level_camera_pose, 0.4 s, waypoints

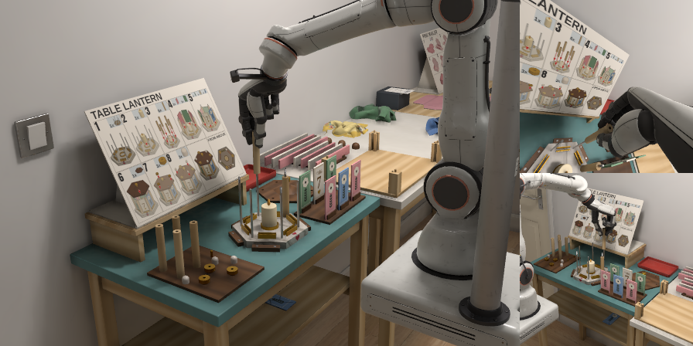R -24 478 1517, 2 100 4, -39 -3 92, 7, tips 22 52 177, 33 82 178, 9 78 179, -13 57 87, -28 55 80. Base. Camera 720, -1 35 94, 100 3 0
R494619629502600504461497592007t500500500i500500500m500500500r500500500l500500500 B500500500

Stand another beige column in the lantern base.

R494635629502600504461497592000t500506498i499497499m500496498l501500500
